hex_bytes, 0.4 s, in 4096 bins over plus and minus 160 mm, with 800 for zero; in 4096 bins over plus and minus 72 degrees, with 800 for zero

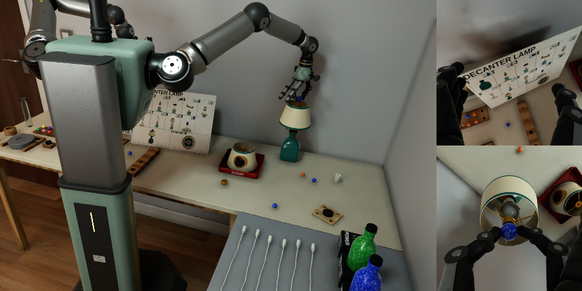R 400 499 1401, -1 100 1, -86 0 -51, 20, tips 0 -20 144, 23 97 134, 0 18 145, -23 97 134. L -299 442 1524, 37 82 44, 77 0 -64, 126, tips 0 73 145, 23 -71 147, 0 -71 146, -23 -71 147. Base. Camera 826, 2 48 88, 100 -5 0

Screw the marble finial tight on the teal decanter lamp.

80080D80F8018009B7F798008E47778007B18388006DC7018007C282A800800800800800800000800800800800800800800800800800800800800800800
